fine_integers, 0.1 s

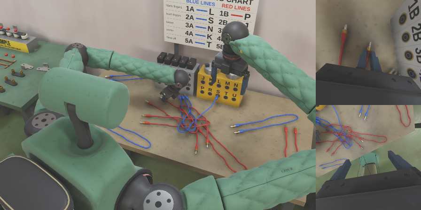R 628 -129 367, 0 0 -100, 0 -100 0, 110. L 767 282 16, 5 50 -86, 99 -11 0, 12. Base. Camera -256 -527 1076, 58 49 -65, 62 -78 -3
62831,-12871,36694,31403,0,-30,11000,76712,28243,1614,-20337,-18266,-5516,1219,0,0,0

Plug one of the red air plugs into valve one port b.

62829,-12868,36702,31406,0,-37,11000,76677,28130,2172,-20349,-18259,-5508,22,-4,-1,0
